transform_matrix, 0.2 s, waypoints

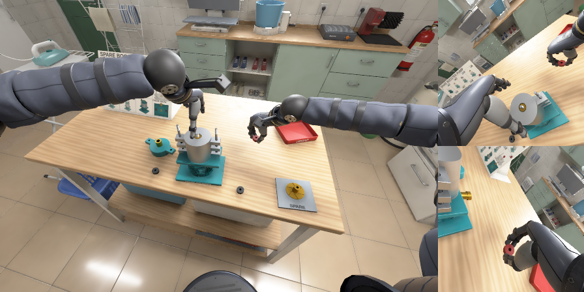R 586 -204 116, 0 0 -100, 94 35 0, 19, tips 15 28 124, 24 60 125, 6 63 125, -10 43 56, -22 41 51. L 538 13 255, -1 -1 -100, -97 24 0, 96, tips 15 12 123, 21 -105 124, 4 -106 125, -13 -106 122, -27 -101 104. Base. Head -6 48. Camera 129 -8 587, 67 -7 -74, -11 -99 0
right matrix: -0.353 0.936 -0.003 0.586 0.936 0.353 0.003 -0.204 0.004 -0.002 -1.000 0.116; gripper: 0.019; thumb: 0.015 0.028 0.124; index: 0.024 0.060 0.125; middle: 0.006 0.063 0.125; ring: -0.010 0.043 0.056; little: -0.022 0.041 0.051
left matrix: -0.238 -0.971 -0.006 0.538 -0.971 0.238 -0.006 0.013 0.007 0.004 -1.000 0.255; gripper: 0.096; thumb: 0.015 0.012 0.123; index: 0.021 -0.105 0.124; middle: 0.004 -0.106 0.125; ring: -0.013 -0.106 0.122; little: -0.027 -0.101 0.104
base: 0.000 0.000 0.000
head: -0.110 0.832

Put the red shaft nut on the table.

right matrix: -0.012 1.000 -0.002 0.583 1.000 0.012 0.004 -0.229 0.004 -0.002 -1.000 0.076; gripper: 0.004; thumb: 0.017 0.043 0.120; index: 0.022 0.052 0.122; middle: 0.006 0.057 0.122; ring: -0.011 0.043 0.056
left matrix: -0.239 -0.971 -0.006 0.538 -0.971 0.239 -0.005 0.013 0.006 0.005 -1.000 0.253; index: 0.022 -0.105 0.124; little: -0.028 -0.104 0.102
